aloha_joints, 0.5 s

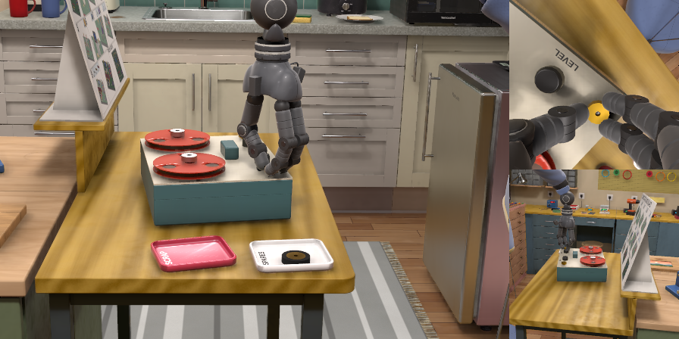R joints 130 13 -116 120 -58 27 47, 587 56 103, 0 0 -100, -85 53 0, 11, tips 0 -17 177, 15 17 178, -15 16 177. Torso joints 549. Base. Camera 355 1443 512, 18 -94 -29, -98 -19 2
[2.277, 0.235, -2.022, 2.093, -1.004, 0.463, 0.816, 0.07, 0.000, -0.017, 0.177, 0.015, 0.017, 0.178, -0.015, 0.016, 0.177, 0.549, 0.000, 0.000, 0.000]

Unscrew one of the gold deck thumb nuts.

[2.338, 0.203, -2.096, 2.097, -0.904, 0.483, -0.169, 0.00, 0.000, -0.006, 0.172, 0.015, 0.009, 0.175, -0.015, 0.010, 0.175, 0.549, 0.000, 0.000, -0.001]
